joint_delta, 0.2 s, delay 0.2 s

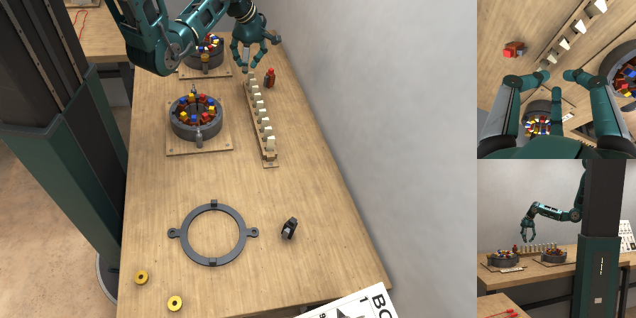R joints -65 6 98 -24 -72 -141, 282 336 121, 0 1 -100, -89 -46 0, 27, tips 0 -22 152, 19 11 153, -19 11 152. Torso joints 844. Base. Camera 316 -465 665, -3 62 -78, 99 11 5

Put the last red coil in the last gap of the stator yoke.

R574634301622624299501t500500500i500499500m500500501 B500500500
